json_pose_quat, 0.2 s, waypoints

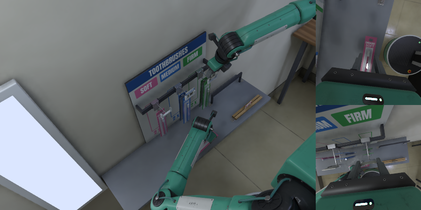R 613 -79 399, 35 0 -94, 0 -100 0, 49. L 531 28 64, 11 -29 -95, -99 -6 -10, 35. Base. Camera 96 508 1217, 53 -29 -80, -61 -78 -13
{"right": {"position": [0.613, -0.079, 0.399], "rotation": [0.002, -0.984, 0.001, -0.179], "gripper": 0.049}, "left": {"position": [0.531, 0.028, 0.064], "rotation": [0.067, 0.714, -0.682, 0.144], "gripper": 0.035}, "base": [0.000, 0.000, 0.000]}

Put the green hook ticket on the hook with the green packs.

{"right": {"position": [0.614, -0.079, 0.390], "gripper": 0.047}}
